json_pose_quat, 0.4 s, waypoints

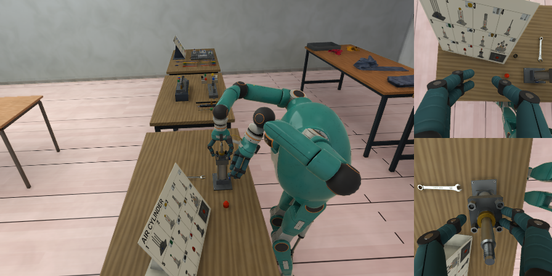R 415 94 187, 1 -1 -100, -98 -19 0, 60, tips 0 -38 146, 12 40 147, -12 38 147. L 332 421 337, 42 8 -91, 16 -99 -2, 30, tips 0 24 146, 12 -23 147, -12 -23 147. Base. Camera 286 1203 940, 15 -85 -51, -99 -15 -3
{"right": {"position": [0.415, 0.094, 0.187], "rotation": [0.003, 0.772, -0.636, 0.007], "gripper": 0.060, "thumb": [0.000, -0.038, 0.146], "index": [0.012, 0.040, 0.147], "middle": [-0.012, 0.038, 0.147]}, "left": {"position": [0.332, 0.421, 0.337], "rotation": [0.026, -0.973, -0.078, -0.216], "gripper": 0.030, "thumb": [0.000, 0.024, 0.146], "index": [0.012, -0.023, 0.147], "middle": [-0.012, -0.023, 0.147]}, "base": [0.000, 0.000, 0.000]}

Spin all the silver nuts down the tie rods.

{"right": {"position": [0.398, 0.137, 0.186], "rotation": [0.001, 0.774, -0.633, 0.008], "gripper": 0.058, "index": [0.012, 0.037, 0.147], "middle": [-0.012, 0.037, 0.147]}, "left": {"position": [0.332, 0.421, 0.336], "rotation": [0.025, -0.974, -0.074, -0.212], "gripper": 0.031, "thumb": [0.000, 0.025, 0.146], "index": [0.012, -0.024, 0.147], "middle": [-0.012, -0.024, 0.147]}}
